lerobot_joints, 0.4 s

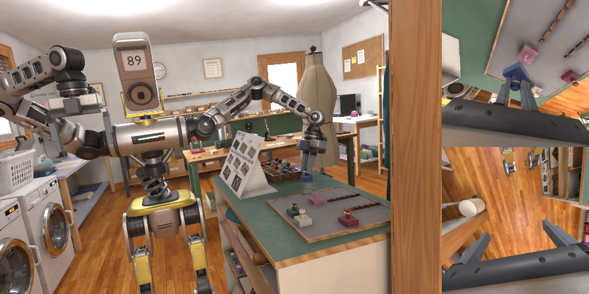R joints 138 35 -105 97 -50 100 -120, 378 -142 385, 0 0 -100, 0 100 0, 110. L joints 21 123 -66 88 -32 66 55, 207 579 142, 8 -33 -94, 97 23 1, 21. Torso joints 476. Base. Camera 1098 59 447, -96 20 -17, 23 97 -12
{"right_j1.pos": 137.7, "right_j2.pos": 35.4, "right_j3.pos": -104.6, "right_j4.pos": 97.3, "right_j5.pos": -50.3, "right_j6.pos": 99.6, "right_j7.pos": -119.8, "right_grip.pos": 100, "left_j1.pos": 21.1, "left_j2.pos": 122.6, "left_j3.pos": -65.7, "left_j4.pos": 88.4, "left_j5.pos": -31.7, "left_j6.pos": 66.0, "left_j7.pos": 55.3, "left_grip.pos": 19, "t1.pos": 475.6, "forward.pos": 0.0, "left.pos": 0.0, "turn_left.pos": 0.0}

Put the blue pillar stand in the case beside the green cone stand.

{"right_j1.pos": 137.7, "right_j2.pos": 35.4, "right_j3.pos": -104.6, "right_j4.pos": 97.4, "right_j5.pos": -50.3, "right_j6.pos": 99.5, "right_j7.pos": -119.7, "right_grip.pos": 100, "left_j1.pos": 29.2, "left_j2.pos": 130.3, "left_j3.pos": -81.7, "left_j4.pos": 93.0, "left_j5.pos": -33.5, "left_j6.pos": 67.6, "left_j7.pos": 33.7, "left_grip.pos": 0, "t1.pos": 475.7, "forward.pos": 0.2, "left.pos": 0.0, "turn_left.pos": 0.0}
